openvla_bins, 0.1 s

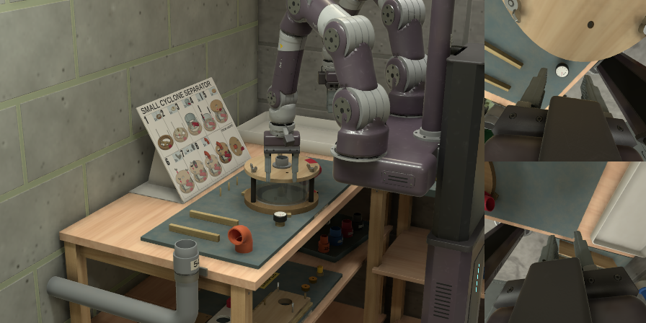R 283 -171 2437, 1 94 34, -1 -34 94, 30. L 105 40 2077, 0 94 34, 100 0 -3, 60. Base. Camera 876, 0 -94 -34

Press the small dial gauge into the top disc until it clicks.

128 128 128 128 128 128 82 127 142 126 127 125 127 164 128 128 128
